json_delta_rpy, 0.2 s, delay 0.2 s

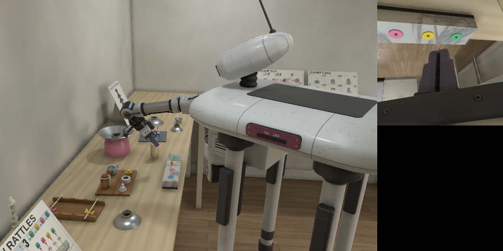R 748 -187 145, -29 -50 -82, 87 -49 -1, 3. Base. Camera -300 865 793, 59 -73 -35, -77 -63 2

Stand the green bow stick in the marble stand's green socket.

{"arm": {"position": {"x": -3.8, "y": -21.0, "z": -14.0}, "rotation": {"roll": -0.3, "pitch": 0.1, "yaw": 0.4}, "grip": 0.00}}
